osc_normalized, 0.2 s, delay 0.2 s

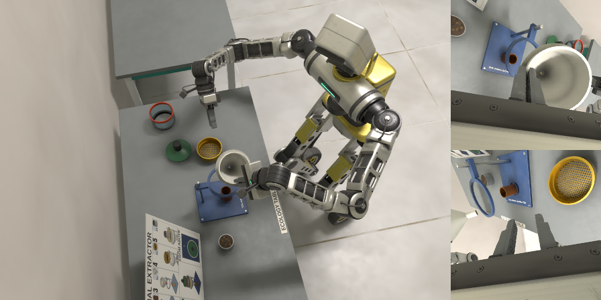R 496 -173 198, 21 63 -75, -15 -74 -66, 31. L 561 118 273, 31 -55 -78, -23 -83 50, 4. Base. Camera 839 631 1482, -22 -46 -86, -86 52 -6

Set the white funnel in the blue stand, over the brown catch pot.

[0.006, -0.070, -0.089, -0.202, -0.075, 0.068, 0.44, 0.052, -0.056, -0.047, 0.222, -0.042, -0.038, 1.00, 0.000, 0.000, 0.000]
